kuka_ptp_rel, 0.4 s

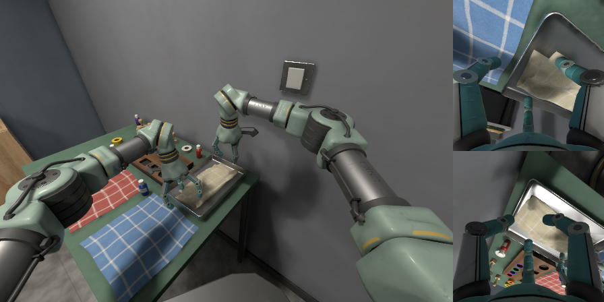R joints 96 28 -91 69 -131 108 62, 650 -226 119, 17 -8 -98, -54 82 -16, 54, tips 0 -35 147, 31 18 146, -30 17 147. L joints 87 2 -90 50 -114 109 17, 569 -23 38, -21 -14 -97, 97 6 -22, 100, tips 0 57 147, 50 -29 146, -50 -29 146. Torso joints 260. Base. Head -19 35. Camera 111 -29 533, 78 -26 -57, -32 -95 0

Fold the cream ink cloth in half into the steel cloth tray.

R: GRIP(54.2)
L: PTP_REL {A1 -0.16, A2 -0.29, A3 -0.08, A4 -0.64, A5 0.00, A6 -0.14, A7 -0.30}
L: GRIP(100.1)
